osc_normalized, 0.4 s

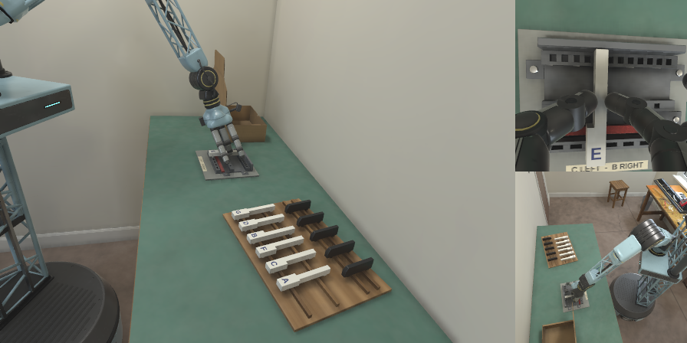R 609 477 57, 35 6 -93, 46 -88 12, 7, tips 0 -16 175, 30 94 176, 0 14 178, -30 107 171. Base. Camera 879 -593 555, -12 87 -47, 98 18 10

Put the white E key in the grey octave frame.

[0.004, 0.002, -0.066, -0.010, 0.002, -0.001, 1.00, 0.000, 0.000, 0.000, 0.000, 0.000, 0.000, 0.000, 0.000, 0.000, 0.000, 0.000, 0.000, 0.000, 0.000, 0.000]
